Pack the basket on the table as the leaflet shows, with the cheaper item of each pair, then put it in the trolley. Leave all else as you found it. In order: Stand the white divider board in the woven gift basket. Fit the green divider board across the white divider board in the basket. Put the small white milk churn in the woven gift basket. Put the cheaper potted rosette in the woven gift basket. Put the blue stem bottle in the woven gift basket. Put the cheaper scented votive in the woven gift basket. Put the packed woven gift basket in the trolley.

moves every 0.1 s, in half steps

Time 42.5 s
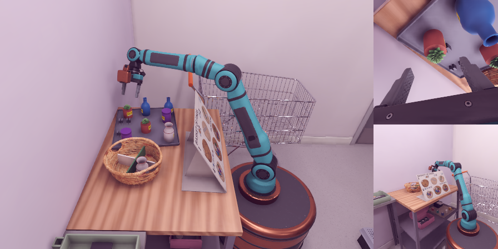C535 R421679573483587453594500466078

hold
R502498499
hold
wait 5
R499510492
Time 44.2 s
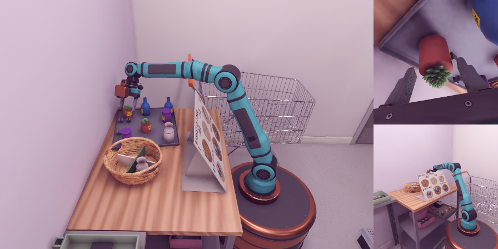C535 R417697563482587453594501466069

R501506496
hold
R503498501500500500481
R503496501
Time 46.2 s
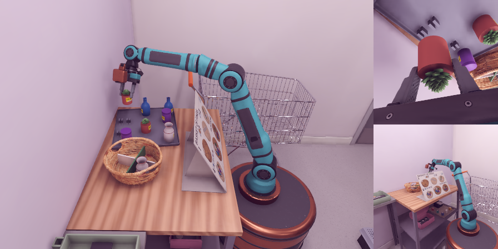C535 R420670555482587453594500466053

R550490386
R549496382
R542496381
R537494380500502500500
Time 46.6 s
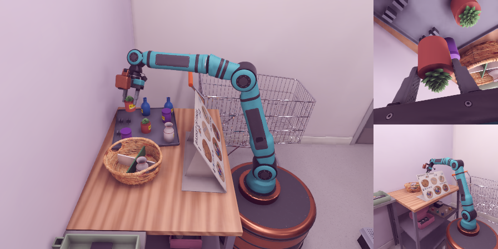C535 R429668532482587453594501466053

R529494379
R521494377
R514494376
R509496375
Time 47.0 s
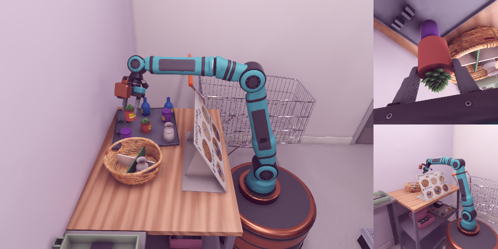C535 R433668509482587454594500465053

R504494375498502501500
R504492375
R504492375
R503494375
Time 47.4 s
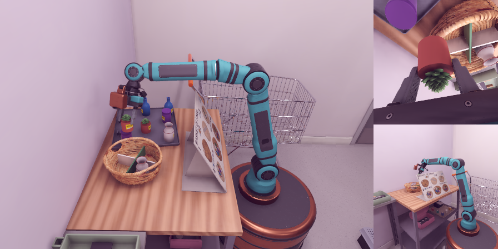C535 R434667486482587454593500464053

R501494375
R501496375
R502502377
R503512385
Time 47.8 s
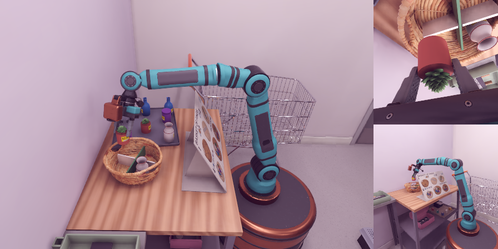C535 R433667463482587454593500464053

R504534411
R503552441497502499500
R504556471
R502544489
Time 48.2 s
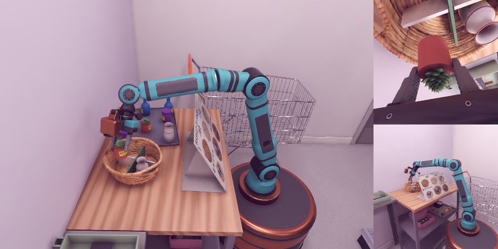C535 R433676450482587453593500463053

R504524499
hold
hold
R503496501
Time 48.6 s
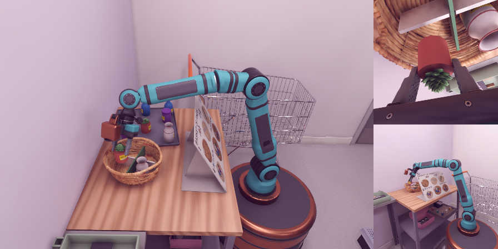C535 R434679450482586453593499463053

hold
R503498501
R503508501501500502500
R501522502
R500542500
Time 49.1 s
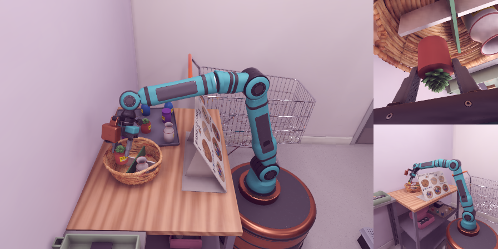C535 R433682450481587453593500463053

R500554500
R500560500
R503554501
R503540501
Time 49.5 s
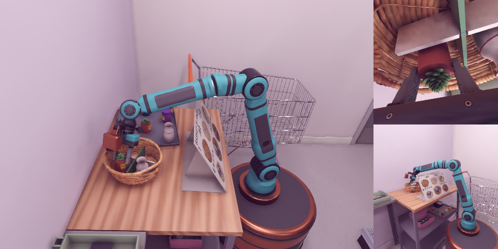C535 R433693450481586453593500463053

R503528501
R503520501
R503516501
R503508501
